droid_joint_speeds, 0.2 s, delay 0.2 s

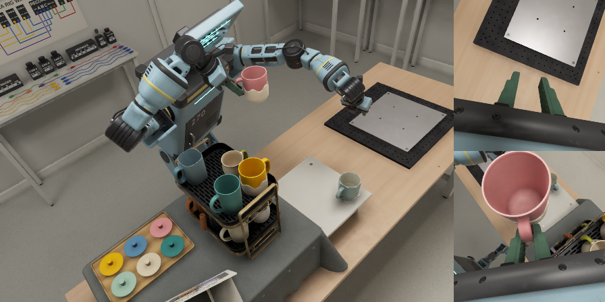R joints 153 41 -80 94 -61 89 15, 440 -133 625, 36 43 -83, 76 -64 0, 14. L joints 121 22 -114 48 -98 92 111, 666 361 259, 3 50 -86, 100 -5 0, 33. Torso joints 449. Base. Camera 1038 -804 1237, -52 49 -69, 78 60 -16

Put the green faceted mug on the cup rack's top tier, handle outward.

[0.01, -0.02, 0.00, 0.01, 0.00, 0.00, 0.02, 1.00, 0.01, 0.03, 0.00, 0.04, 0.00, 0.00, 0.01, 0.70, 0.000, 0.044, -0.170, -0.13]
